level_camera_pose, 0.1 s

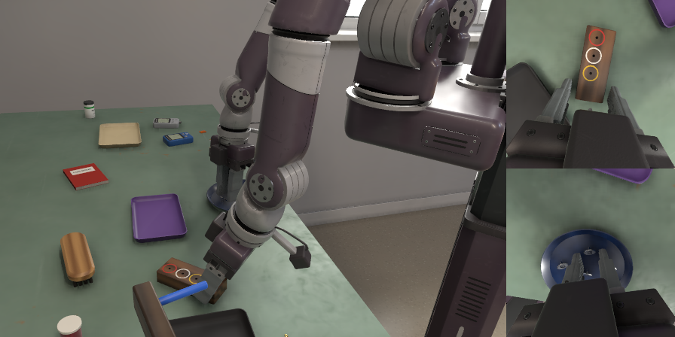R -29 459 820, -5 100 -5, -67 0 74, 27. L -36 454 524, -36 91 18, 43 -1 90, 58. Camera 484, 3 44 90, 100 -6 0
R493615455495600495433500574027 L491614381464591518543499590058

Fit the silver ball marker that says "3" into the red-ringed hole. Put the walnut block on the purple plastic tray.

R493616455495600495433500574027 L491615381463591518543499590058
